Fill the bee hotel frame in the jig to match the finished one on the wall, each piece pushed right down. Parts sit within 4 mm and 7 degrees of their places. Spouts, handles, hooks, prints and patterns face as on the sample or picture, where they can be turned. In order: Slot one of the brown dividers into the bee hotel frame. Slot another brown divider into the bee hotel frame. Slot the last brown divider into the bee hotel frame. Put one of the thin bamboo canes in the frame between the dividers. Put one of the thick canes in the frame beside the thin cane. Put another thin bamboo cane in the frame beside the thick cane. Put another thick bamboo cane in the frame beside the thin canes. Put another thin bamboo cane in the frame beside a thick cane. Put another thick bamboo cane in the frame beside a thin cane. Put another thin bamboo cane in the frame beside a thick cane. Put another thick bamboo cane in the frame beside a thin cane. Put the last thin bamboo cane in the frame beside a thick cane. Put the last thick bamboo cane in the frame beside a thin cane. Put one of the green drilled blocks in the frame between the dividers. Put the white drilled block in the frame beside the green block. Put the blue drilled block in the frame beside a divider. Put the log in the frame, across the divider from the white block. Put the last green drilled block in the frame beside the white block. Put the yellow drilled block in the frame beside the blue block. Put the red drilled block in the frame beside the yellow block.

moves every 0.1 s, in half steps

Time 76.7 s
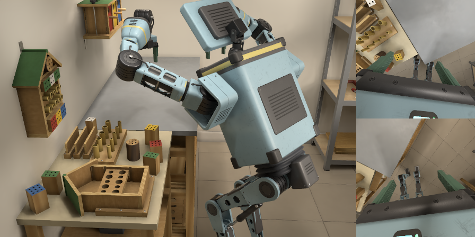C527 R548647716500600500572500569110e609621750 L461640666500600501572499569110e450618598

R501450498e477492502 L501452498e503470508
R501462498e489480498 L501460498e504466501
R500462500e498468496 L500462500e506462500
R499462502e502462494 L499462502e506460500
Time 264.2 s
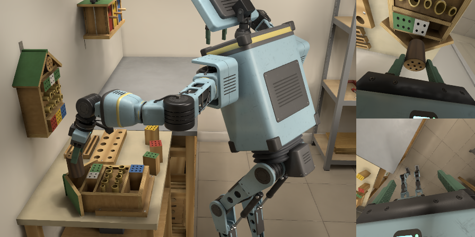C527 R548629716500600500572500569110e607609749 L408680529466594503495501400055e500626505

L500522506
L500524503
L500522500
L500518500
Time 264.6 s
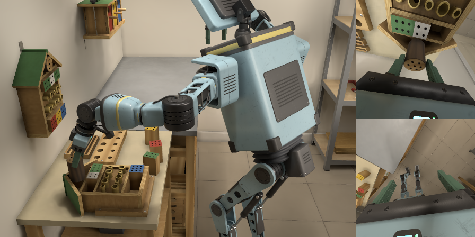C527 R547629716500600500572500569110e607609749 L408686529466594503494501400055e499626505

L500512500
hold
hold
hold
L500508500
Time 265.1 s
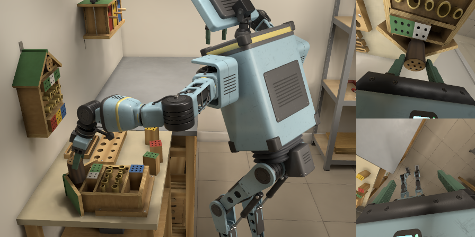C527 R548629716500600500572500569110e607609749 L408687529466594503494501400055e499626505

L500520500e500510500
L500540500
L500552500
L501556498
